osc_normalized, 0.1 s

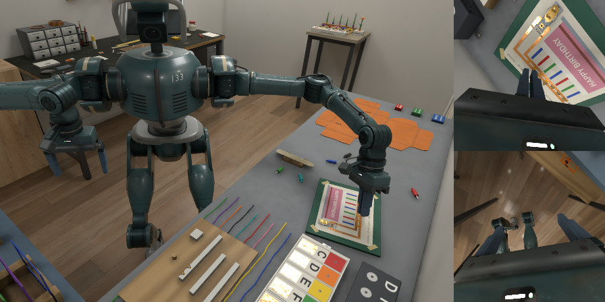R 363 -203 132, 0 0 -100, 0 -100 0, 110. L 519 549 49, 32 -3 -95, -95 1 -32, 5. Base. Camera 1031 80 635, -81 13 -57, 14 99 3

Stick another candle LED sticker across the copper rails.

[0.000, 0.000, 0.000, 0.000, 0.000, 0.000, -1.00, -0.001, 0.001, -0.004, 0.000, 0.000, 0.000, 0.87, 0.000, 0.000, 0.000]
